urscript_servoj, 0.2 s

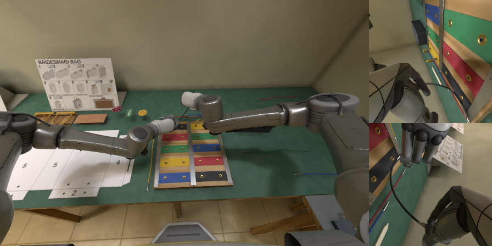R joints 64 47 -87 114 -3 -57 27, 690 -67 163, 78 -28 -55, 35 94 2, 0, tips 19 45 123, 19 60 124, 7 48 68, -11 46 61. L joints 61 51 -100 114 -29 -48 38, 620 69 92, 88 11 -46, -12 99 0, 20, tips 16 -25 122, 17 -77 123, 7 -47 80, -11 -43 72. Torso joints 732. Base. Head -2 49. Camera 134 -3 628, 66 -3 -75, -4 -100 0
servoj([1.1240, 0.8196, -1.5123, 1.9822, -0.0441, -0.9962, 0.4727]) # right
rq_move(255) # right
set_thumb([0.019, 0.045, 0.123]) # right
set_index([0.019, 0.060, 0.124]) # right
set_middle([0.007, 0.048, 0.068]) # right
set_ring([-0.011, 0.046, 0.061]) # right
servoj([1.0562, 0.8861, -1.7391, 1.9919, -0.5079, -0.8324, 0.6610]) # left
rq_move(205) # left
set_thumb([0.016, -0.025, 0.122]) # left
set_index([0.017, -0.077, 0.123]) # left
set_middle([0.007, -0.047, 0.080]) # left
set_ring([-0.011, -0.043, 0.072]) # left
set_torso([0.732])
set_base([0.000, 0.000, 0.0000])
set_head([-0.0404, 0.8483])

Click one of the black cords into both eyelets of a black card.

servoj([1.2234, 0.7959, -1.4760, 2.0118, 0.1403, -1.0913, 0.4661]) # right
rq_move(254) # right
set_thumb([0.020, 0.055, 0.118]) # right
set_index([0.021, 0.051, 0.119]) # right
set_middle([0.007, 0.048, 0.069]) # right
set_ring([-0.011, 0.047, 0.061]) # right
servoj([1.0743, 0.8910, -1.7125, 1.9651, -0.5318, -0.8216, 0.6509]) # left
rq_move(204) # left
set_index([0.017, -0.076, 0.124]) # left
set_ring([-0.011, -0.043, 0.071]) # left
set_base([0.000, 0.000, 0.0001])
